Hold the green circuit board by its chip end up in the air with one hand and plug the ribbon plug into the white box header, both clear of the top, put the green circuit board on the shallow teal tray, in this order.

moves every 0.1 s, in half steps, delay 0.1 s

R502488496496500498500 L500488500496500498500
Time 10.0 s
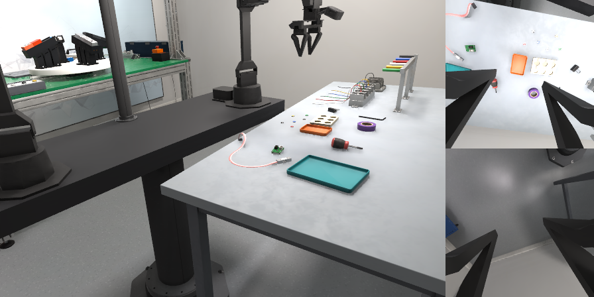C523 R399561354499600503567499574066 L571537537499600501567499574066

R511486505494496495500 L496496494496494498500
R527480519489488491496 L491508487498488499500
R548480535484476486500 L485520476498476499500
R567476550480466480500 L479532464498468499497
R579482558479460478500 L475538458498460499500
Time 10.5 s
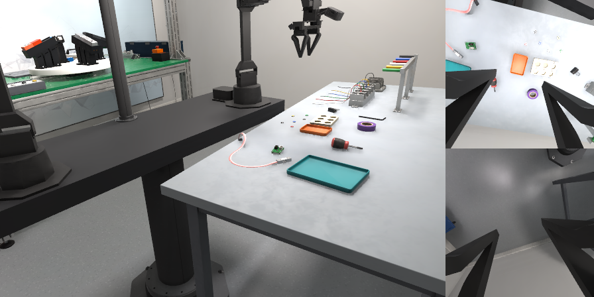C523 R402561356502600500563499577062 L571539536500600501562499579066

R585484560480456476496 L474540455498456499500
R588488564480456476500 L472540455498454499500
R588490564480456476497 L472540455497454501500
R587490566480456476500 L473538453496454500500
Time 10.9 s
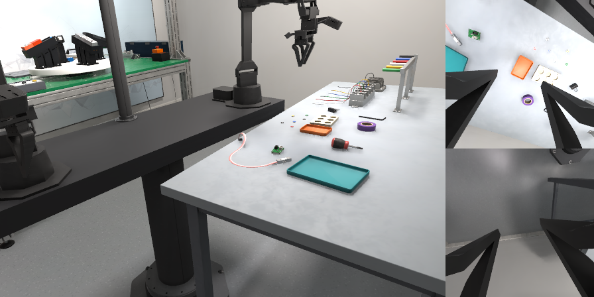C523 R414561365514599494543500590058 L567545529500600501540499592063

R585490565480456476500 L473536448496454500496
R587490566480458476500 L474536446496454498500
R589490566480458476495 L472536446496456498500
R592490568481456474500 L475534445496456498500
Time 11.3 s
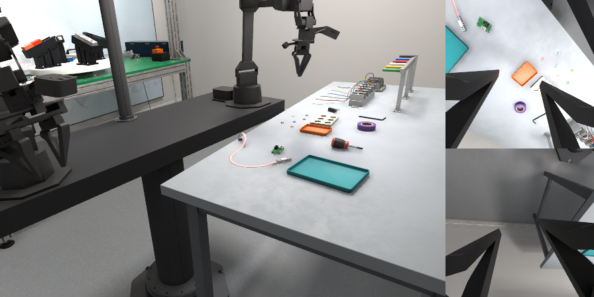C523 R429562377529595490517505598050 L563554521499600501509499600059

R592488568481456474500 L476532445495456498500
R591494565485456476500 L476532445495454498500
R589502565486458478496 L475532445495454498497
R589508565488458479500 L474530442495454498500
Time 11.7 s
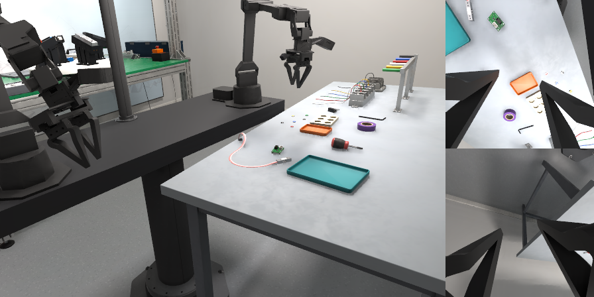C523 R442562387541591491495512599050 L559560514499600501486499599059

R589510566488458479497 L475530443495454498500
R589504566486458478500 L477530444495454498500
R589496565485458476500 L478530446495454498500
R591492565485458476500 L478532446495456498500
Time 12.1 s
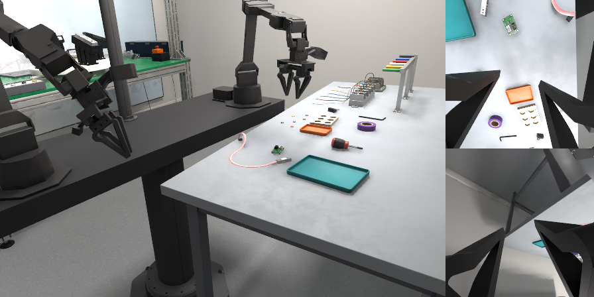C523 R455564398552585496473521594043 L555567507500600501459499591056

R592494568485458476495 L476532445495456498496
R592492568485458476500 L476532445494456499500
R592490568486458474500 L476530445494454499500
R593488566486458474500 L475530443494454499500
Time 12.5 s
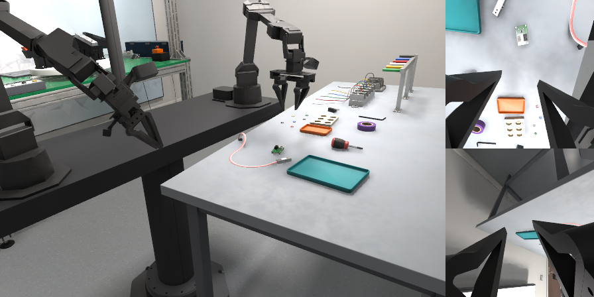C523 R468565409561579504453533582038 L552574500500600501436500577052

R593486566486460474496 L474532442494454499500
R596486565487460475500 L473534444494456499500
R596486565487460475497 L475534445495458498497
R596486565487458475500 L480538456496466498500
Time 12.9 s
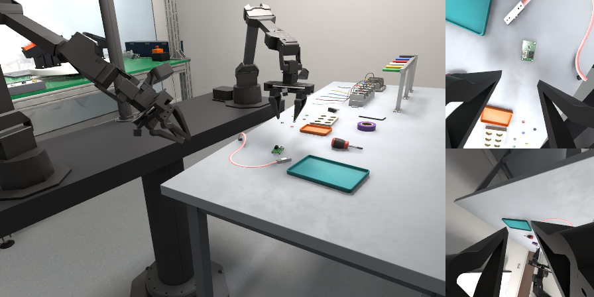C523 R481566420568572514439546565034 L548582492500600500418500557052

R593486566489460475500 L487546470496478498500
R587484561490462478500 L493546481496488498500
R573484553493468481500 L499540488
R553484537496478485500 L500528496498498499500
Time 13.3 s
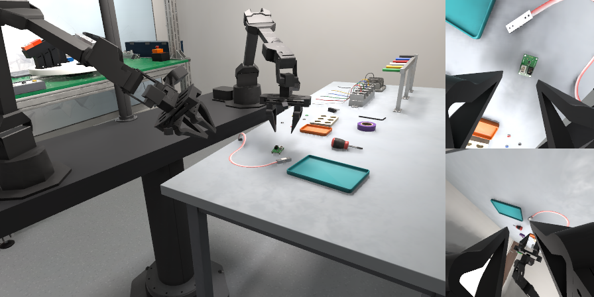C523 R494566431571565526431557545031 L546590487501600500410501543049

L499514497
R520482509
L500496496
hold
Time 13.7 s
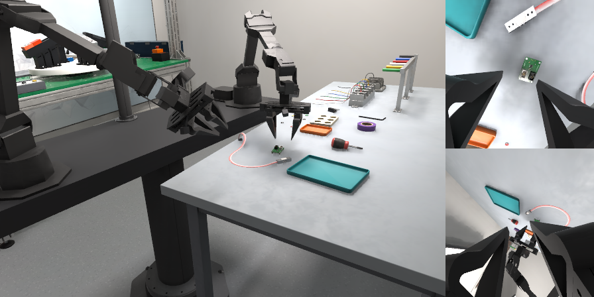C523 R499566435571563531430561537031 L546594487501600500409501542049

L496498498498502499500
L493504501501504498497
L487516505503506499500
L481526507503508497500
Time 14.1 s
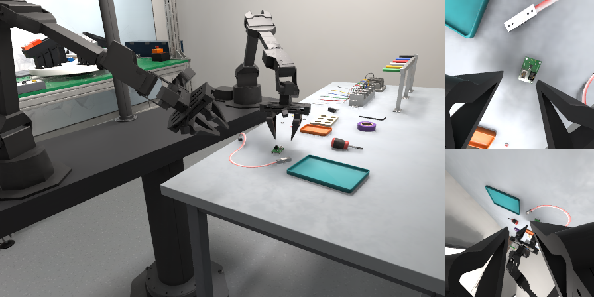C523 R500566435571562531430561537031 L546595487501600501409501542046

L481532507503508497500
L485534504
L488530501
L495524498500502500496
